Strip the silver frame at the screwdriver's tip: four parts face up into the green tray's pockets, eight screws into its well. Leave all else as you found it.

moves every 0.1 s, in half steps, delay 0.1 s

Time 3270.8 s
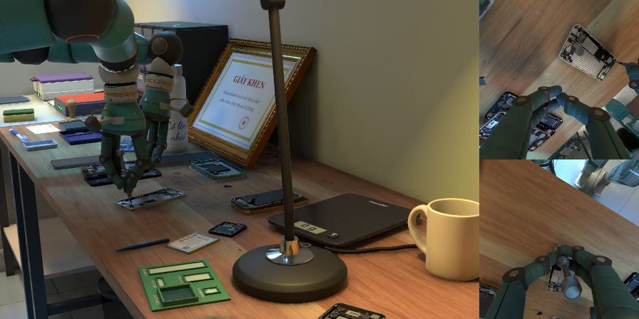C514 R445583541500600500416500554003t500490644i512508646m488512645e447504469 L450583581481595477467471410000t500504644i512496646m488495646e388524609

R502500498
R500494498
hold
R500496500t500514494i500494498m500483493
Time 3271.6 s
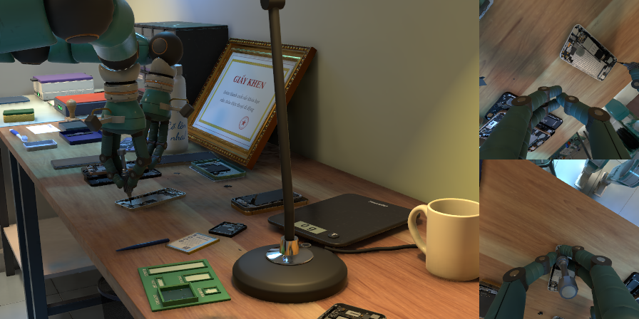C514 R445583541500600500416500554004t500489645i512509646m488512646e447504469 L450583581481595477467471410000t500504644i512496646m488495646e388524609

R500504500
R500506500t500516492i500492497m500482492
Rt500515493i500493497m500483492 Li500502499
Rt500517491i500491496m500481491
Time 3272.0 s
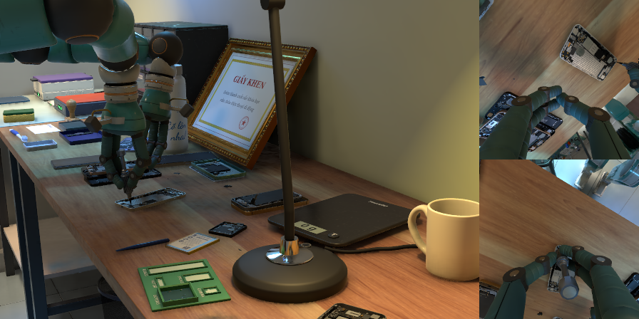C514 R445583541500600500416500554004t500490645i512508646m488512645e447504469 L450583581481595477467471410000t500504644i512496646m488495646e388524609

Rt500519490i500490495m500480490
Rt500520489i500489495m500479490
hold
R500500498
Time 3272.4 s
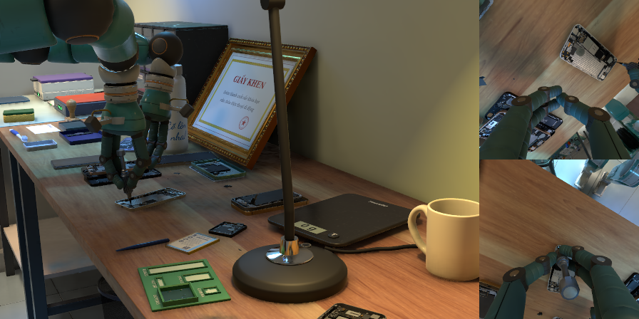C514 R445583541500600500416500554003t500490645i512508646m488512645e447504469 L450583581481595477467471410000t500504644i512496646m488495646e388524609

R500496498
R502496498
Rt500514493i500494497m500483492
Rt500513494i500495498m500484493
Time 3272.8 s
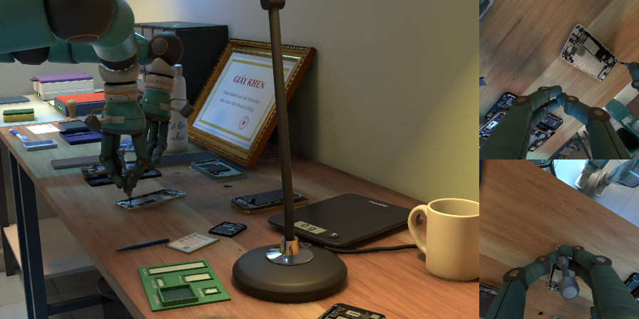C514 R445583540500600500416500554003t500490645i512508646m488512645e447504469 L450583581480595477467471410000t500504644i512496646m488495646e388524609

R500502500
R500504500
R500504500
R500504500
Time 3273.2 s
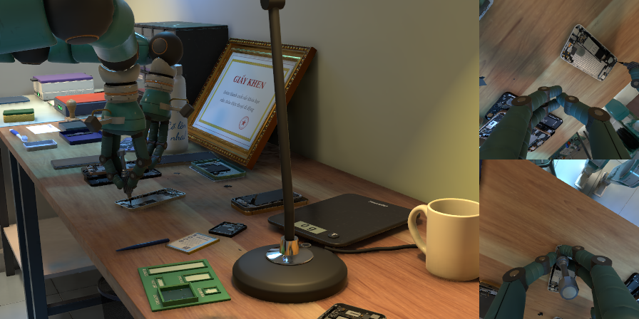C514 R445583540500600500416500554004t500490645i512509646m488512645e447504469 L450583581481595477467471410000t500504644i512496646m488495646e388524609

R500506500
Rt500515493i500493497m500483492
Rt500517491i500491496m500481491
Rt500519490i500490495m500480490
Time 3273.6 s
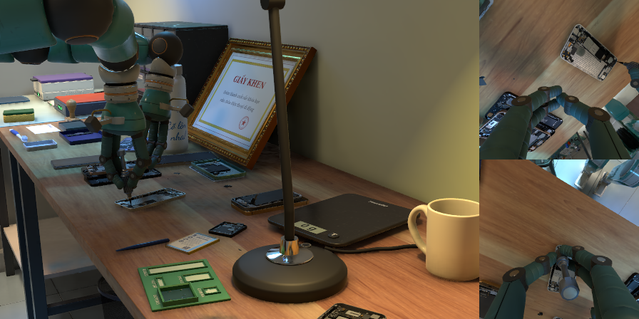C514 R445583541500600500416500554004t500490645i512508646m488512645e447504469 L450583581481595477467471410000t500504644i512496646m488495646e388524609

Rt500520489i500489495m500479490
hold
hold
hold
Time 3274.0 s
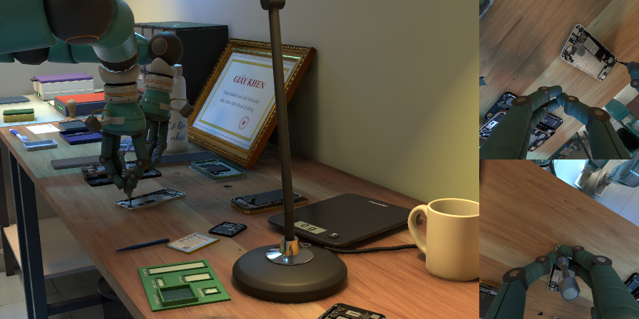C514 R445583541500600500416500554003t500490644i512508646m488512645e447504469 L450583581481595477467471410000t500504644i512496646m488495646e388524609

hold
hold
hold
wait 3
R500500500
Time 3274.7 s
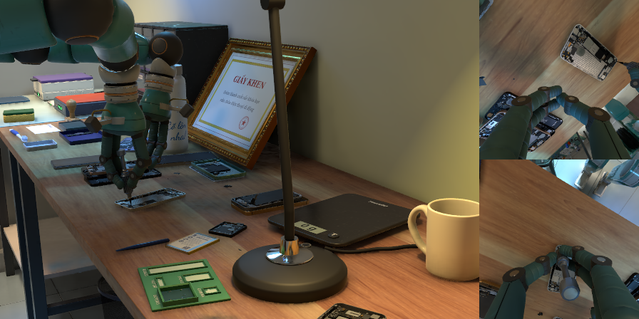C514 R445583541500600500416500554003t500490644i512508646m488512645e447504469 L450583581481595477467471410000t500504644i512496646m488495646e388524609

R500496500
R500496500
Rt500514493i500494498m500483492
Rt500513494i500495498m500484493
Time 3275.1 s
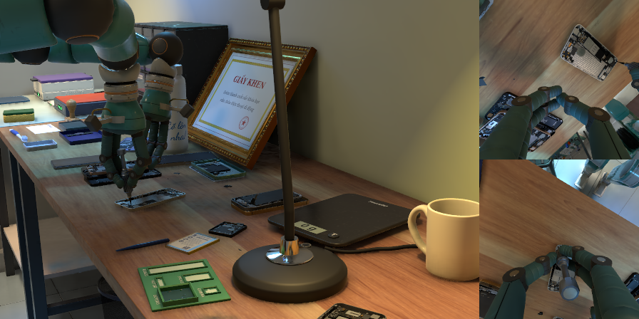C514 R445583541500600500416500554003t500490644i512508646m488512645e447504469 L450583581481595477467471410000t500504644i512496646m488495646e388524609

R500502500
R500504500
R500504500
R500504500
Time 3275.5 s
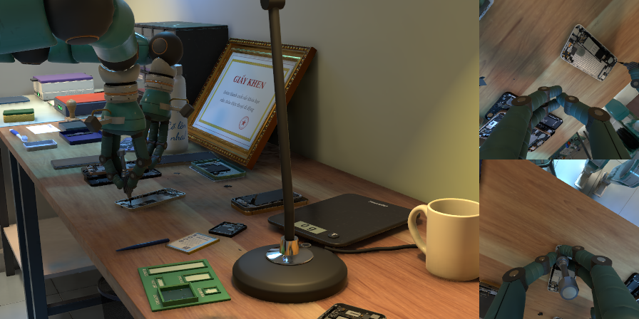C514 R445583541500600500416500554004t500489645i512509646m488512645e447504469 L450583581481595477467471410000t500504644i512496646m488495646e388524609

hold
R500504498t500515493i500494498m500483493
Rt500517492i500492497m500481492
Rt500519490i500490496m500480490
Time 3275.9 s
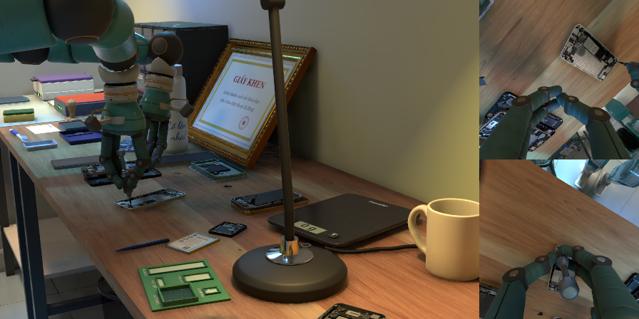C514 R445583540500600500416500554004t500490645i512508646m488512645e447504469 L450583581481595477467471410000t500504644i512496646m488495646e388524609

Rt500520489i500489495m500479489
Rm500479490
hold
R500500500
R500496500
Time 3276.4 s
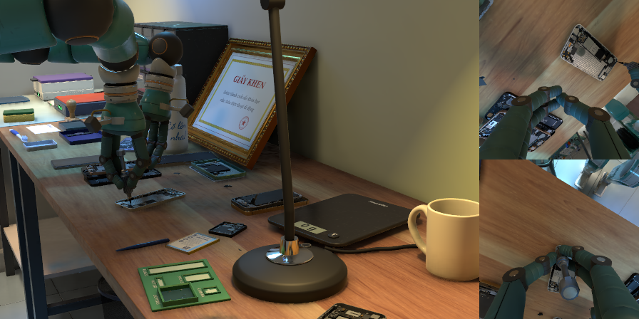C514 R445583540500600500416500554003t500490644i512508646m488512645e447504469 L450583581481595477467471410000t500504644i512496646m488495646e388524609

R500496500t500517491i500492497m500481491
Rt500513494i500495498m500484493
R500500498
R500502498
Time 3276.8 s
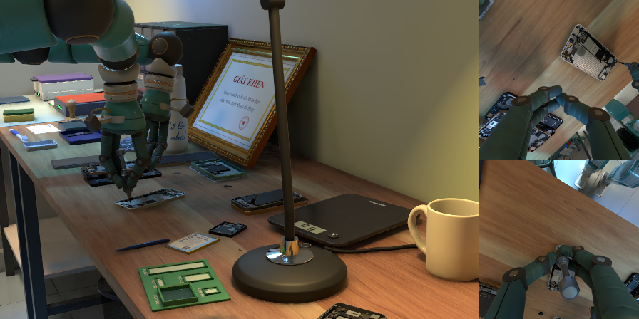C514 R445583540500600500416500554004t500489645i512508646m488512645e447504468 L450583581481595477467471410000t500504644i512496646m488495646e388524609

R500504500
R500504500
R500504500
R500506500
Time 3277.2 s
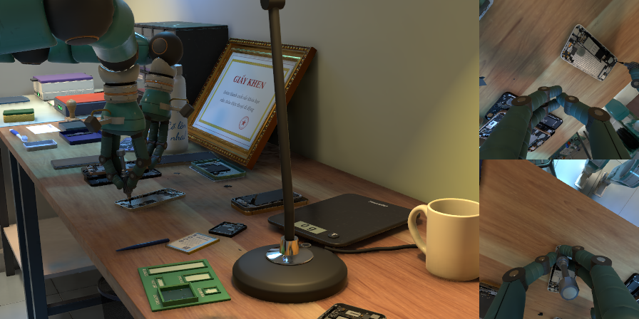C514 R445583540500600500416500554004t500489645i512508646m488512645e447504468 L450583581481595477467471410000t500504644i512496646m488495646e388524609

Rt500516492i500493497m500482492
Rt500518491i500491496m500481491
Rt500520489i500490495m500479490
Ri500490496
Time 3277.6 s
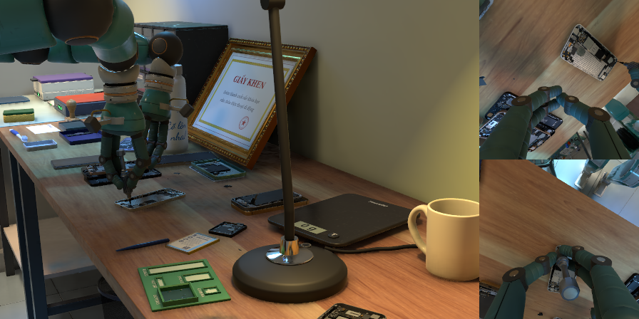C514 R445583540500600500416500554003t500490645i512508646m488512645e447504469 L450583581481595477467471410000t500504644i512496646m488495646e388524609

hold
hold
hold
hold
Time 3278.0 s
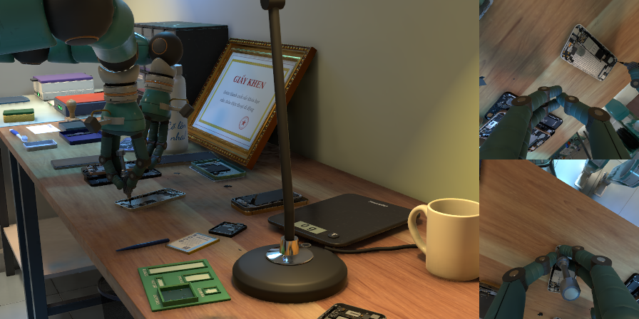C514 R445583540500600500416500554003t500490644i512508646m488512645e447504469 L450583581481595477467471410000t500504644i512496646m488495646e388524609

hold
hold
hold
hold
